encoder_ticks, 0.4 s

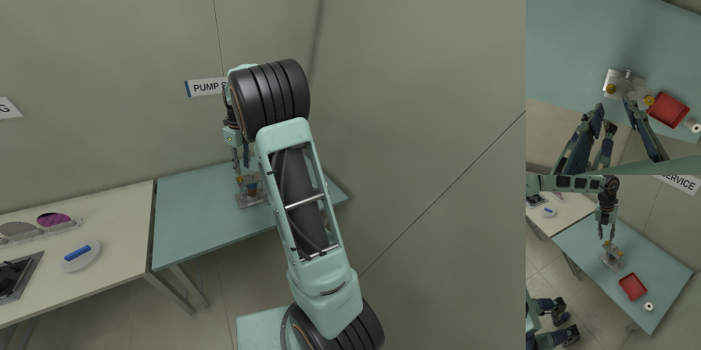R joints -20 33 -15 79 8 70 141, 579 99 235, 0 -1 -100, 69 -72 0, 44. Torso joints 397. Base. Camera 3 119 691, 74 -14 -66, -19 -98 0
1821,2421,1882,2944,2140,2842,3652,44,397,0,0,2048

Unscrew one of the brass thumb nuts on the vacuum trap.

1798,2466,1857,2919,2171,2825,3802,44,397,0,0,2048
